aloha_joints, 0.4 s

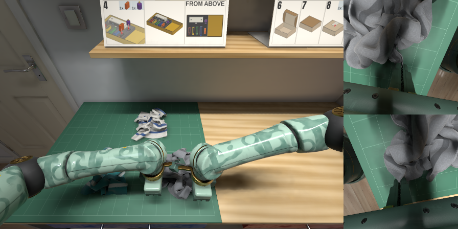R joints 87 27 -115 117 89 -78 29, 348 -83 817, 0 4 -100, 100 -1 0, 2. L joints 60 24 -83 110 91 -110 29, 361 51 815, -1 -4 -100, -100 1 1, 2. Torso joints 325. Base. Head 0 43. Camera 154 0 1367, 73 0 -68, 0 -100 0
[1.042, 0.421, -1.451, 1.923, 1.589, -1.927, 0.498, 0.02, 1.521, 0.463, -2.007, 2.036, 1.552, -1.365, 0.515, 0.02, 0.325, 0.000, 0.000, 0.000, 0.001, 0.750]

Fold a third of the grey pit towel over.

[1.176, 0.477, -1.444, 2.093, 1.650, -2.007, 0.626, 0.03, 1.674, 0.530, -1.977, 2.191, 1.567, -1.440, 0.604, 0.03, 0.326, 0.000, 0.000, 0.000, 0.002, 0.751]
